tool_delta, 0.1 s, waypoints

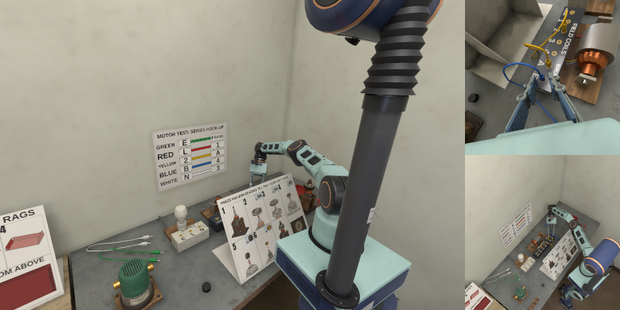R 132 592 1002, -18 76 -62, -96 0 27, 29. Base. Camera 671, 1 34 94, 100 -2 0

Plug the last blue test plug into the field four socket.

R506503479500500500500 B500501500
